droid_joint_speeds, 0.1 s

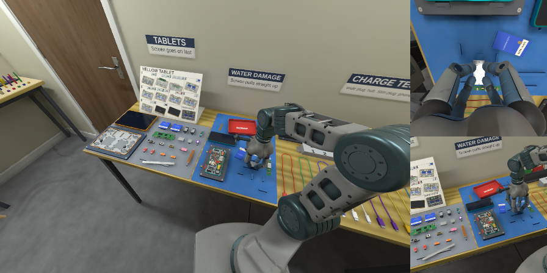R joints 55 -68 -7 129 0 58 77, 413 -74 53, -1 0 -100, 45 -89 0, 26, tips 0 -21 162, 25 0 162, 0 25 162, -22 0 161. Torso joints 461. Base. Camera 21 160 633, 70 -2 -72, -3 -100 0

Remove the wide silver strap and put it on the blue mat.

[0.02, 0.02, 0.08, 0.11, 0.00, -0.19, -0.05, 0.93, 0.000, 0.000, 0.000, 0.000, 0.000, 0.000, 0.000, 0.000, 0.000, 0.000, 0.000, 0.000, 0.000, 0.000, 0.000, 0.00]
